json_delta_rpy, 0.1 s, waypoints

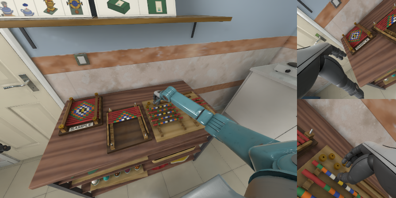R 643 -303 901, 17 -1 -99, 98 -7 17, 27, tips 15 26 125, 23 68 125, 6 68 125. L 367 336 1105, 0 0 -100, -100 0 0, 96, tips 15 12 123, 21 -106 124, 4 -106 125. Base. Head -22 41. Camera 127 -31 1431, 70 -28 -65, -37 -93 0

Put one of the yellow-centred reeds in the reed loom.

{"right": {"position": {"x": 4.7, "y": -38.6, "z": -22.7}, "rotation": {"roll": -0.1, "pitch": -0.9, "yaw": -0.1}, "grip": 0.27, "thumb": {"thumb_x": -0.1, "thumb_y": -0.5, "thumb_z": 0.1}, "index": {"index_x": 0.0, "index_y": -0.2, "index_z": 0.0}, "middle": {"middle_x": 0.0, "middle_y": 0.4, "middle_z": 0.7}}, "left": {"position": {"x": -0.1, "y": -0.1, "z": -0.9}, "rotation": {"roll": 0.0, "pitch": 0.1, "yaw": 0.0}}, "base": {"forward": 0.2, "left": 0.1, "turn_left": 0.0}, "head": {"pan": 0.9, "tilt": -0.1}}
